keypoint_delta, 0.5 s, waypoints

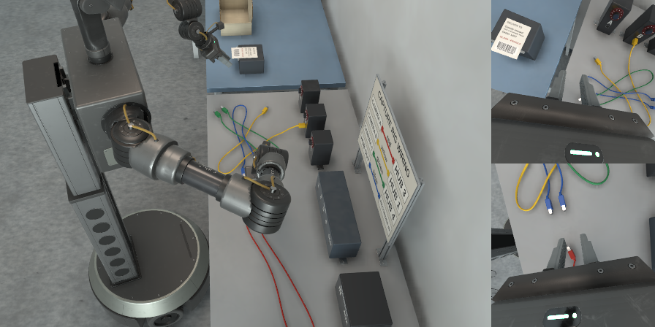R 58 1258 945, -1 91 42, 99 -3 10, 28. L -66 1162 1461, 62 77 13, 21 0 -98, 28. Base. Camera 2139, 0 78 63, 100 0 0

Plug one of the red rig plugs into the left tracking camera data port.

R498523465475500480471504500 L500500500 B500500500
